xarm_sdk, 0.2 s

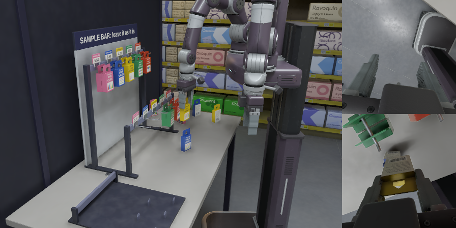R 343 34 1022, 0 -1 -100, -57 -82 1, 52. L 135 420 1069, 0 0 -100, 0 -100 0, 66. Base. Camera 403 1412 1480, 1 -94 -35, -100 -1 1
right.set_servo_cartesian([343.2, 34.0, 1022.1, 179.3, -0.4, -34.9])
right.set_gripper_position(467)
left.set_servo_cartesian([135.3, 420.0, 1069.4, 179.9, 0.2, 0.1])
left.set_gripper_position(595)
base.move(0.0, 0.0, 0.0)

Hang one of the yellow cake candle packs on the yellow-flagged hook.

right.set_servo_cartesian([373.3, 81.0, 1007.9, 180.0, -0.5, -27.0])
right.set_gripper_position(450)
left.set_servo_cartesian([135.4, 420.0, 1069.3, 179.9, 0.2, 0.0])
